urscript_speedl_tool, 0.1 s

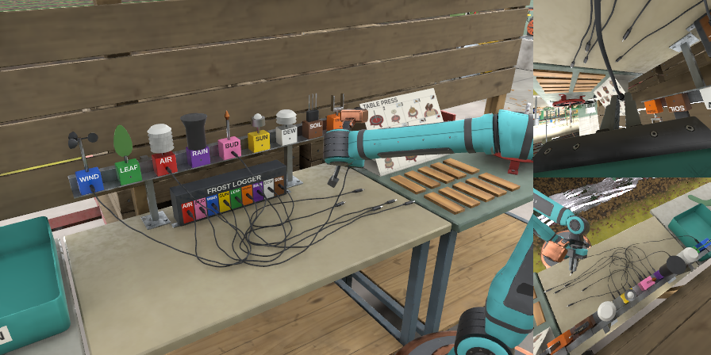R 241 563 1223, 29 58 77, -94 0 35, 11. Camera 768, -2 44 90, 100 4 0

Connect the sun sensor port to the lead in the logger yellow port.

speedl(in_tool([-0.053, 0.232, -0.065, -0.61, 0.05, -0.51]), a=5)
rq_move(255)
